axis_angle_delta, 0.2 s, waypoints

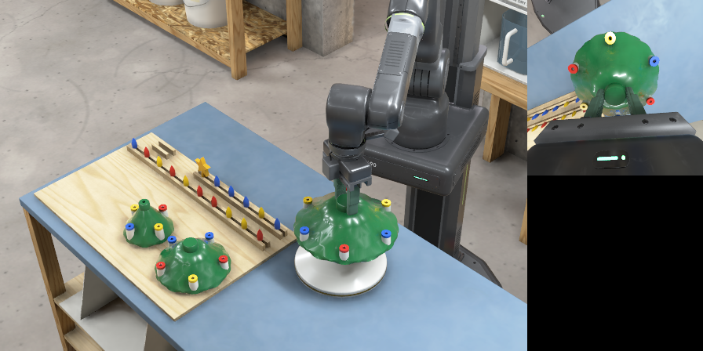R 567 43 179, 0 0 -100, 60 80 0, 39. Base. Camera 1756 582 1298, -67 -41 -63, -49 87 -4

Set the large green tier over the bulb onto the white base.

position: 0.0 -0.6 -1.1; gripper: 0.0
base: 0.0 0.0 0.0
